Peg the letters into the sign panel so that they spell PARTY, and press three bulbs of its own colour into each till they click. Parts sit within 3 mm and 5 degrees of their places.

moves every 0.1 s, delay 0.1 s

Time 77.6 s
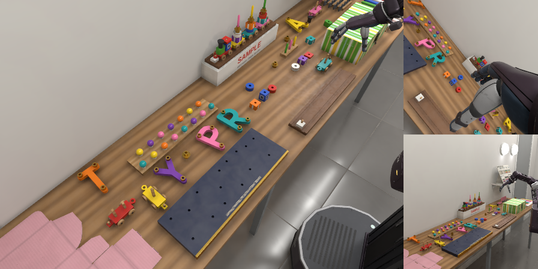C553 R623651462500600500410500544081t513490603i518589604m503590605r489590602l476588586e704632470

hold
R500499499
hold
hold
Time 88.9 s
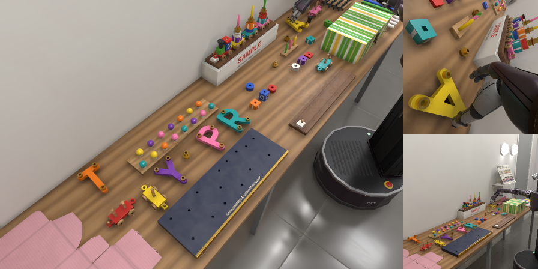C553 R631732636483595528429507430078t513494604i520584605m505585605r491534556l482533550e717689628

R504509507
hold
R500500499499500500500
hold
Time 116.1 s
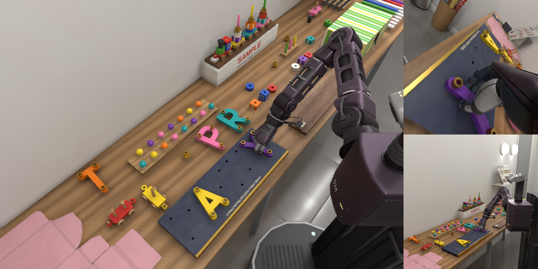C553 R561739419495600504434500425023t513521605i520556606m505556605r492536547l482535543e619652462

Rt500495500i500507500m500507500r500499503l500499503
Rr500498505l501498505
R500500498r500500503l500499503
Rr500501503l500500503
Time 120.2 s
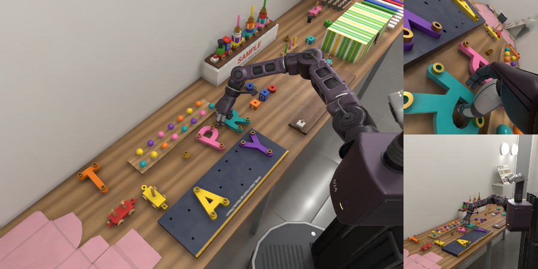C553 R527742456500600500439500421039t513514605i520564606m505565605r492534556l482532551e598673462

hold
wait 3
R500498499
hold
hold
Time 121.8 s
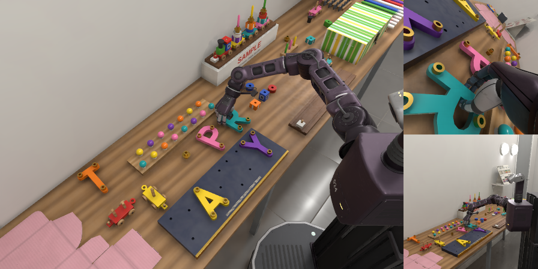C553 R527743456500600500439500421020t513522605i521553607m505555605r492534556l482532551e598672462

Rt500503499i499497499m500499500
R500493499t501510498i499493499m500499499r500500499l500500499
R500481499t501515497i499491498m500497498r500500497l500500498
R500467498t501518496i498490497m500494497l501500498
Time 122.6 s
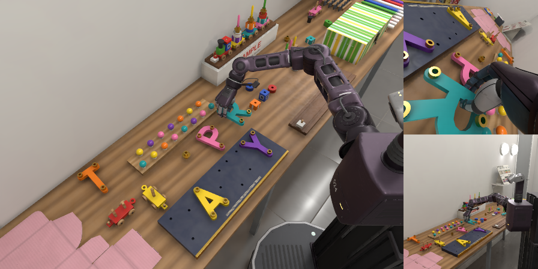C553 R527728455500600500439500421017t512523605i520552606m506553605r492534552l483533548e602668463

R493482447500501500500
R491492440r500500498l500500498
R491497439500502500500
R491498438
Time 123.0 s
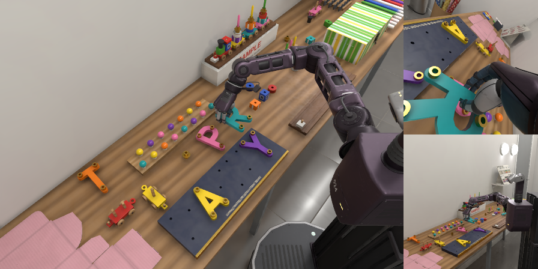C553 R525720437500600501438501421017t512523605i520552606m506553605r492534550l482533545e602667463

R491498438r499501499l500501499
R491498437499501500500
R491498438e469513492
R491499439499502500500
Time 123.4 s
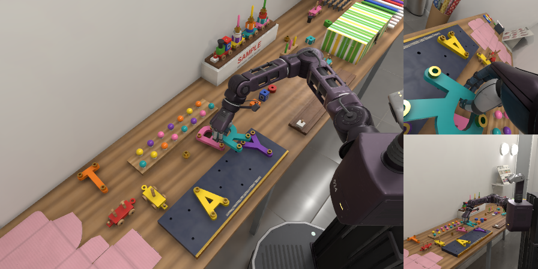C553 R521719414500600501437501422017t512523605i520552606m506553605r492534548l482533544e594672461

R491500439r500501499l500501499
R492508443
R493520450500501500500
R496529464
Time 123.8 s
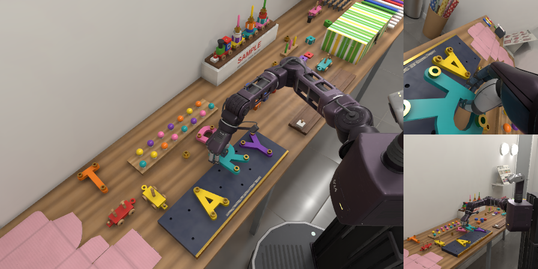C553 R518720391500600500436500423017t512523605i520552606m506553605r492535548l482534543e580677456

R498530479
R500523492
hold
R501503499
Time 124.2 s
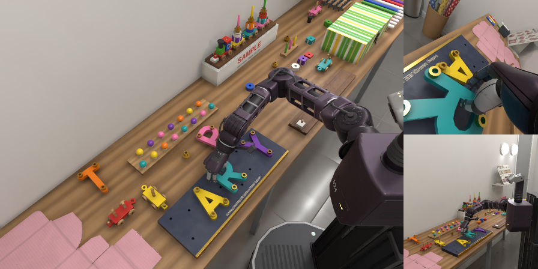C553 R517730382501600501435501424017t512523605i520552606m506553605r492535547l482535543e573684451

hold
hold
R500502499499502499500
R499505499498503497500
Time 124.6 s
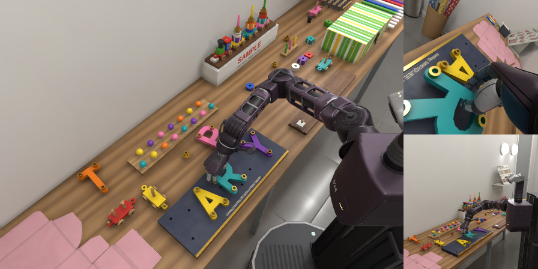C553 R517731381500600500435500424017t512523605i520552606m506553605r492535547l482535543e573685451

R499507499497504495500
R499507499497504495500
R500509499498503495500
R500510499499502497500t504516496r500501499l500501500
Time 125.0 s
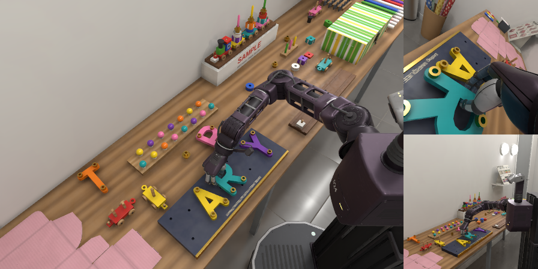C553 R517734381506600496431501427017t512523605i520552606m506553605r492535547l482535543e573686450

R500511499
R500509499
R501506499
hold
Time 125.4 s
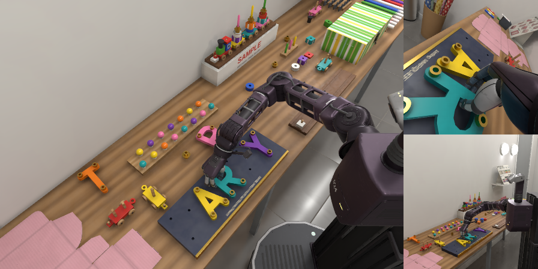C553 R516738381508600496430503428017t513523605i520552606m506553605r492536547l481535543e573687449

hold
hold
R500501499t502512497i499492498m499495498
R500502499t501504499i500497499m500498499
Rt500499500i500501500m500501500
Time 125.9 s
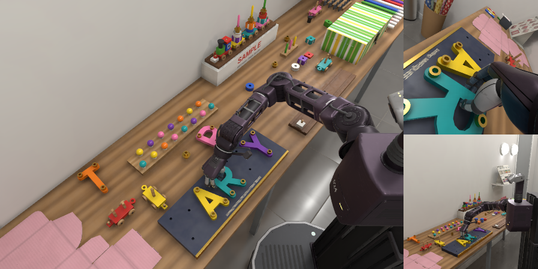C553 R517739381508600496430502428018t513522605i521552606m506553605r492536547l481535543e573688449

Rt500497500i499503500m500503500
Rt500496500i500505500m500505500
Rt500491499i499513499m500510500r500499504l501498502
Rt500495499i500510499m500507500r500499503l500499502
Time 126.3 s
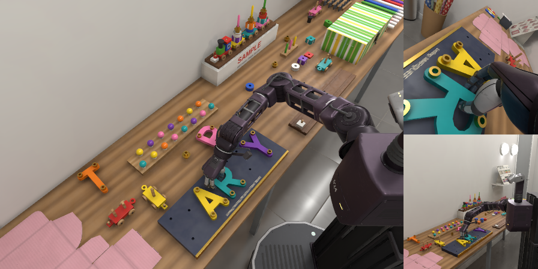C553 R516739381508600496430502428024t513519605i520555607m505556605r492536547l481535543e573688449

Rt500498500i499505499r500498506l500499503
Rt500501500r500500503l500499502
R501493499t500499500i500501500m500502500r500500503l500500502
R501482499t500499500r500500502l501499503
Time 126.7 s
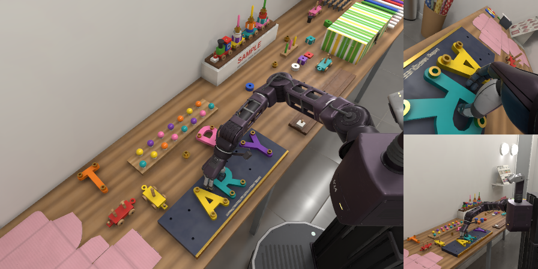C553 R516739381508600496430503428037t513515604i520564605m506563605r492534552l482533546e573688449

R500470505
R498463515500498500500r500500502l501499502
R496465530501495501500r500500501
R494474544501491502500l500500501
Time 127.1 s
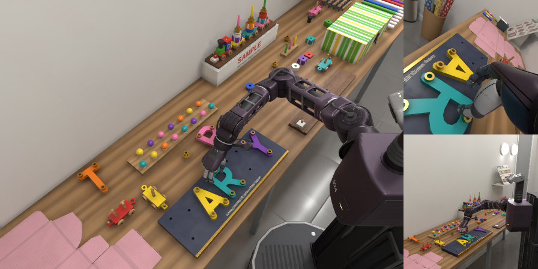C553 R516728385508600496431502427039t513513605i520565606m506565605r492534555l482533549e574684451

R492485554502490503500
R490491558501490503500
R489495558501490503500e512490507
R488497558501490503500
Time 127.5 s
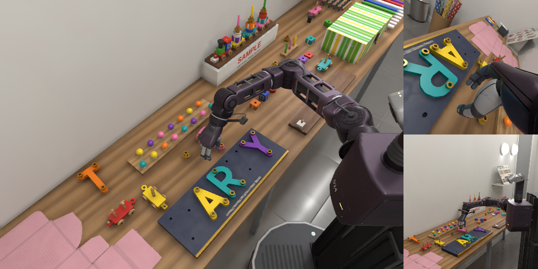C553 R512722405505600498441501419039t512513605i520565606m506565605r492534555l482533550e580678456

R488501557502491503500
R489506555502492503500
R491512543502493502500
R495519526
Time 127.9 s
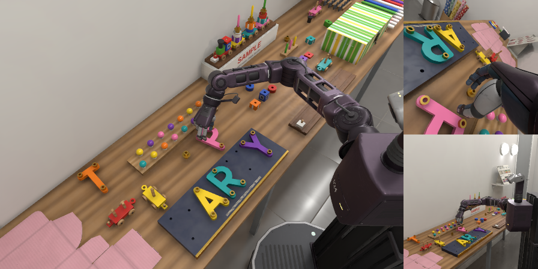C553 R508723427501600499450500413039t512513605i520565606m506565605r492534555l482533550e582677457

R498519510501498501500
R500511502
hold
hold
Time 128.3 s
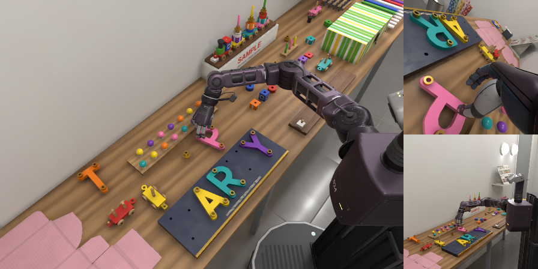C553 R506729431500600500453500412039t512513605i520565606m506565605r492534555l482533550e581679456

R500509500
R500519501
R500526501
R500526501
R500523499
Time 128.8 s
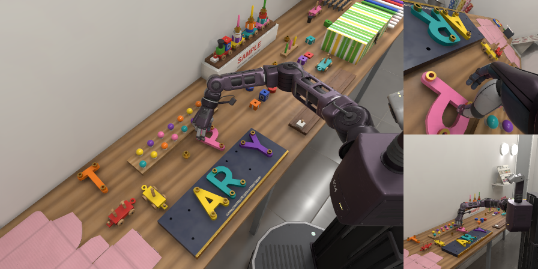C553 R506735432500600500453500412039t512513605i520565606m506565605r492534555l482533550e580681455

R500519499
R501511499
hold
hold
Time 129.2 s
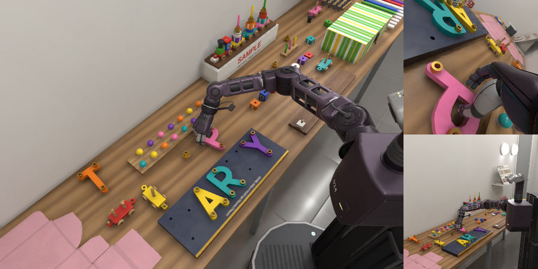C553 R506742432500600500453500412039t512513605i520565606m506565605r492534555l482533550e579685454

hold
R500500499t500505500i500495500m500495500
R500501499
Rt500505500i500494500m500495500
Rt500505500i500494500m500495500
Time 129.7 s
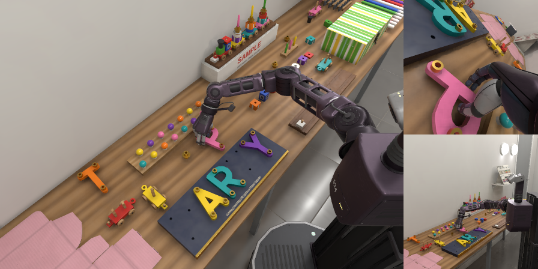C553 R506743432500600500453500412032t513516605i520561606m506561605r492534555l482533550e579685454

Rt500504500i500494500m500495500
Rt500504500i500494500m500495500
Rt500505500i500494500m500495500
Rt500505500i500499500m500495500
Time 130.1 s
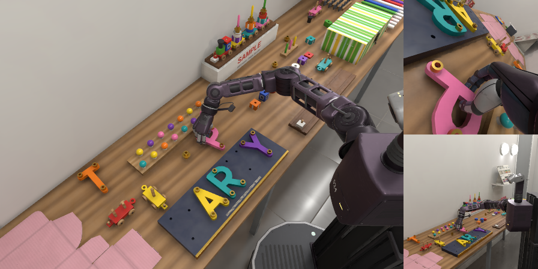C553 R506743432500600500453500412021t513521605i520555606m506555605r492534555l482533550e579685454

Rt500502499i500497499m500499499
Rt500507498i499495498m500498498l500500499
Rt501512497i499492498m499495498r500500497l500500498
R501493499t501515496i499492498m499494498l501500498
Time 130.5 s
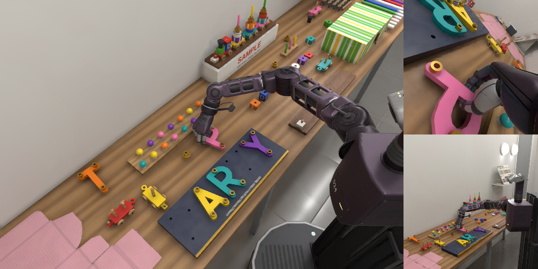C553 R506743432500600500453500412019t513522605i520553606m506554605r492534555l482533550e579685454

R501481499l501500498
R499468495t502515496m500494498r500500498l501501498e500486504
R497458489499501501500r500500498e499484504
R493458477497501501500i498492497r500500498l500500498e498485502
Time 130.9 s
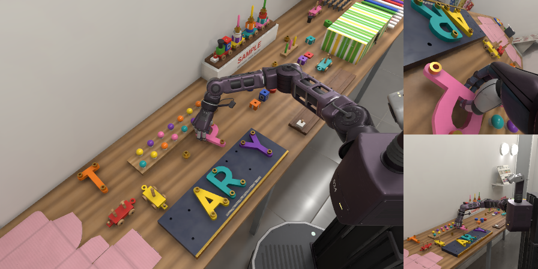C553 R506735431500600500453500412018t512523605i521552606m505553605r492534552l483533547e580682455

R488465464495502503500e492495498
R484475453494503503500r500500498l500500498e486500494
R481482446494504503500e483503491
R481487444495504503500
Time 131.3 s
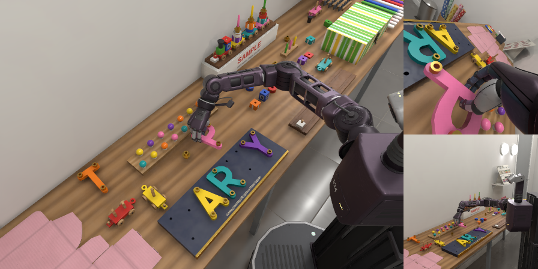C553 R501723417496600494450493414018t512522605i520552605m505553605r492534549l482533545e578679454

R481490443497504502500i499492498r500501498l500501499
R481493442499504501500
R480496441502504499500
R482500440504504497500
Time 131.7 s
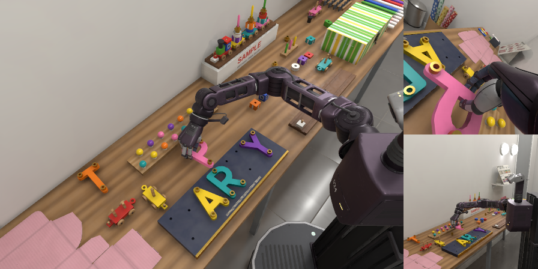C553 R494720396495599491446490417018t512522605i520552606m505553605r492535548l482534543e568681449

R483501440505505497500
R486502440505505497500r499501499l500501499e465498466
R488501439504505498500
R490500439503504499500
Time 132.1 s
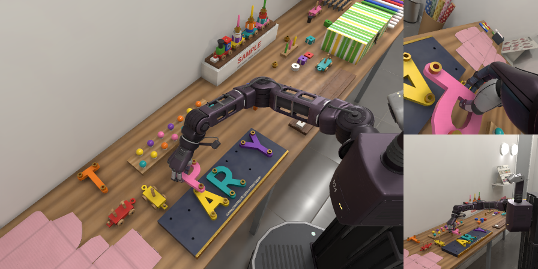C553 R488721374499600498441497420018t512522605i520552606m505553605r492536547l482535543e555682437

R492500439502504499500
R493505442501504500500
R495516449501504500500
R497524462
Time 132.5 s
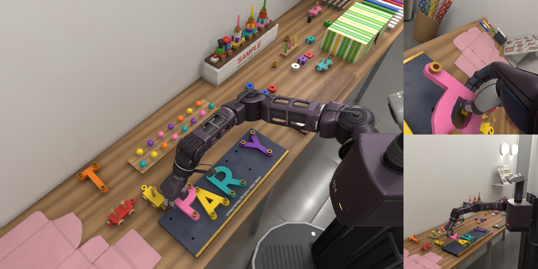C553 R484722352500600500436500423018t512522605i520552606m505553605r491536547l482535542e544682421

R499527478
R500522492
hold
R501503499
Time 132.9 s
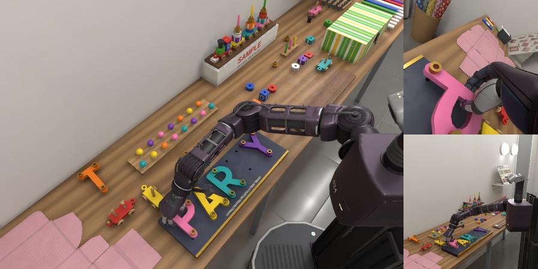C553 R484731344500600501435501424018t513522605i520552606m505553605r491536547l482535542e541687413

hold
hold
hold
R501499500500501500500
hold
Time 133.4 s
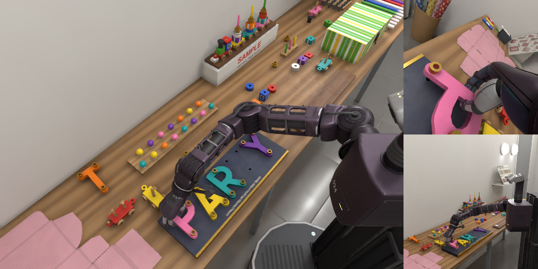C553 R484732344500600501435500424018t513522605i520552606m505553605r491536547l482535542e541687413

hold
hold
R501506499500500499500
R500512499499501498500e499502497
R500514498
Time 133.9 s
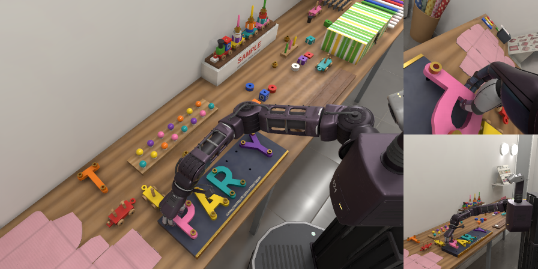C553 R484732344500600500435500424018t513522605i520552606m505553605r491536547l482535542e542687413

R500511499499501499500
R501510498
R501509499
hold
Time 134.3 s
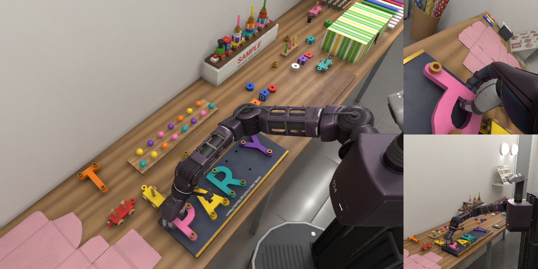C553 R483737344502600499434501425018t513522605i520552606m505553605r491536547l482535542e542689412

hold
hold
R501501499t501511497i499494498m500496498
R501502499t500504499i500498499m500499499
Rt500499500i500501500m500501500
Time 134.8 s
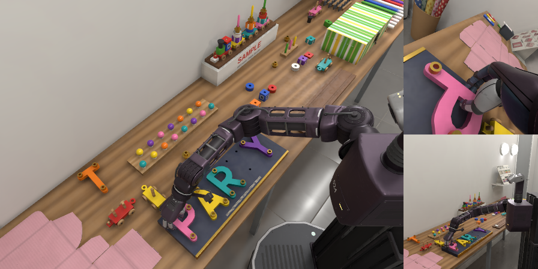C553 R483739344502600499434501425018t513522605i520552606m505553605r491536547l482535542e542690411

Rt500497500i500503500m500503500
Rt500495500i500505500m500505500
Rt500492499i500511499m500509500r500499503l500499503
Rt500496500i500508500
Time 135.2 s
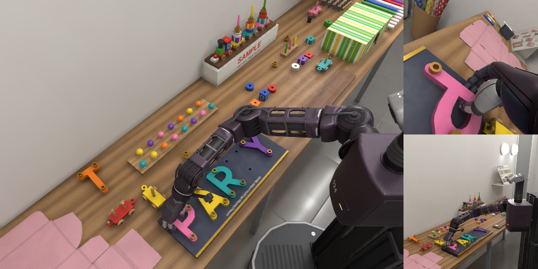C553 R483739344502600499434501425024t512519605i520555606m506556605r491536547l482535542e542690411

Rr500499506l501498505
Rr500499503l500499502
R501493499t500497500i500503500m500504500l500500501
R501481499r500500502l500500501
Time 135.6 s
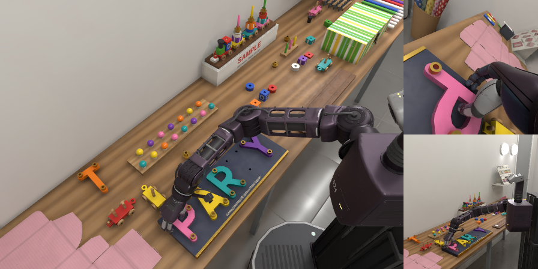C553 R483739344502600499434501425036t512515605i520563606m506563605r491534551l482533547e542690411

R501467500
R501456501
R501453506r500500502l501500501
R499454515l501500501
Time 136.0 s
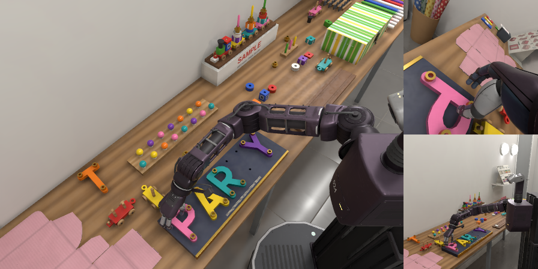C553 R483729344502600499434500425042t512512605i520566606m506567605r491534554l482533548e541686413

R499464522l500500501
R499477526l500500501
R500490520l500500501
R499497511
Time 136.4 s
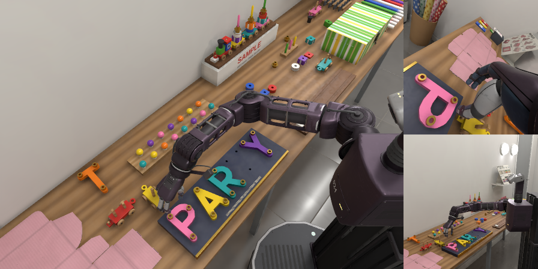C553 R483715351502600499434501425043t512512605i520566606m506567605r491534555l482533549e542679418

hold
hold
hold
B501500500
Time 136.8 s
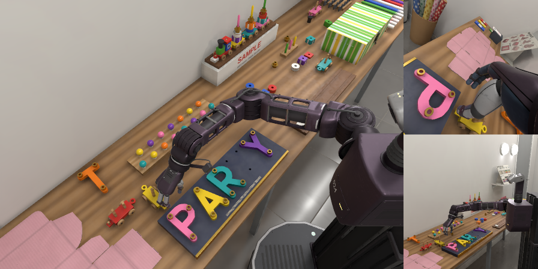C553 R482715354502600499434501425043t512512605i520566606m506567605r491534555l482533550e542679420

B508505500
R501499499 B520512499
B534520498
B544526497
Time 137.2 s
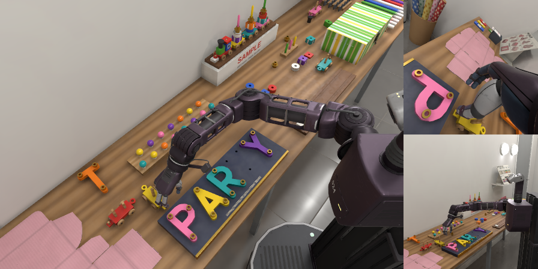C553 R480714353502600499434500425043t512512605i520566606m506567605r491534555l482533550e539679418

B548528497
B545527497
R502499501 B537522498
B524514498
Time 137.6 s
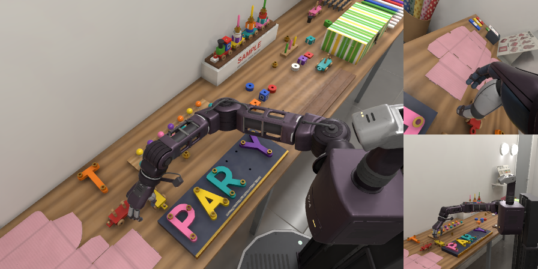C553 R460715342502600499433501426043t512512605i520566606m506567605r491534555l482533550e521679408

B511506499
B510505499
B521511499
B536519498
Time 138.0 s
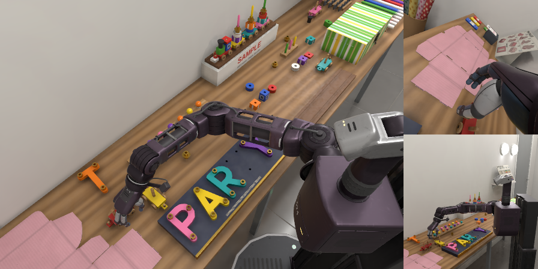C553 R454714340502600499433500426043t512512605i520566606m506567605r491534555l482533550e515679404

B547524498
B552527497
B550526497
B544523497
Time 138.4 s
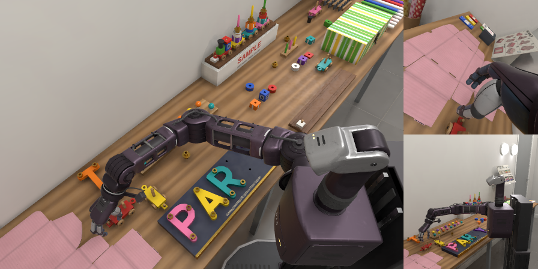C553 R436715331502600499433501426043t512512605i520566606m506567605r491534555l482533550e497679395

B533517498
B520510499
hold
hold
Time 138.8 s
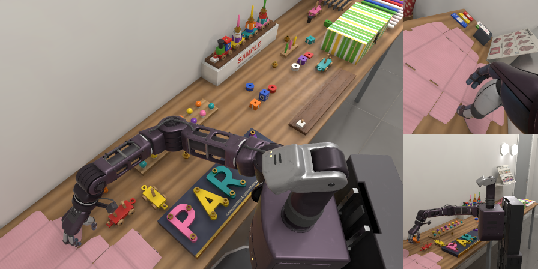C553 R421715324503600499432501427043t512512605i520566606m506567605r491534555l482533550e483679389

hold
hold
hold
hold
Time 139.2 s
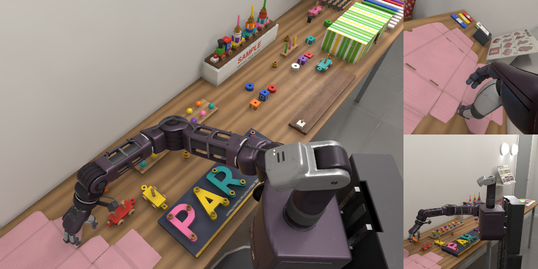C553 R422714325502600499432501427043t512512605i520566606m506567605r491534555l482533550e483679389

hold
hold
hold
hold
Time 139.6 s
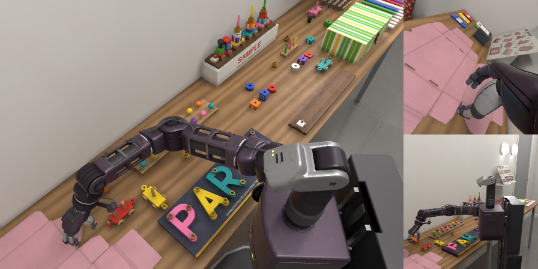C553 R422715325502600499432501427043t512512605i520566606m506567605r491534555l482533550e483679389

R499495506501500501500
R497491516502500502500
R494491532504500504500
R491495545506501505500
R489497553507501506500
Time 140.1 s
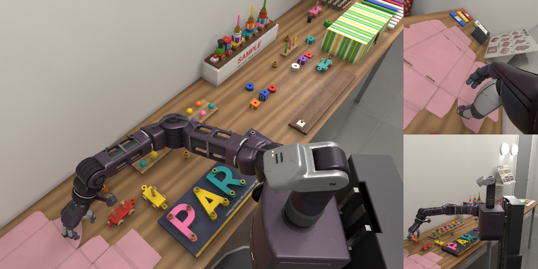C553 R420712331500600501432501427043t512512605i520566606m506567605r491534555l482533550e484677391

R488496555506501506500
R488495555505500506500
R489496555505500506500
R489500555505500505500
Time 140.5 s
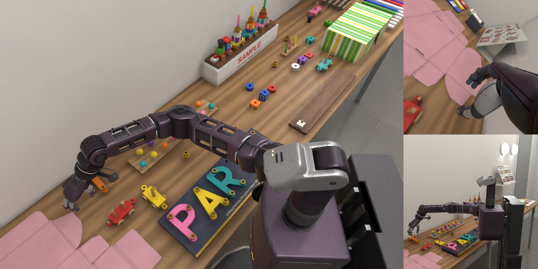C553 R415711349493599508431501428043t512512605i520566606m506567605r491534555l482533550e489676399

R488505554504501504500e509498511
R487512552503501504500e507501508
R487519549503501504500
R490529540503500503500
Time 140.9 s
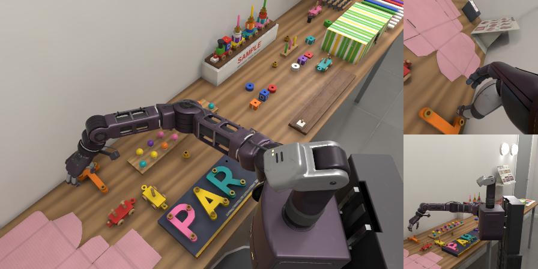C553 R409713372486598513431500428043t512512605i520566606m506567605r491534555l482533550e493676404

R492536529503500503500
R496536516
R499528506
R501516501
